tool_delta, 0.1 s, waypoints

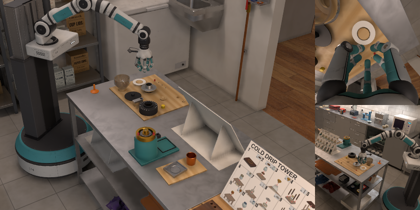R -75 1249 2383, -1 100 0, 91 1 43, 33, tips 0 -25 146, 24 -8 146, 14 20 147, -14 20 146, -24 -7 147. Base. Camera 2146, 1 54 84, 100 -1 0

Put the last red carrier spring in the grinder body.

R496529509499499508501t500500500i500500500m501501500r500500500l500500500 B500501500
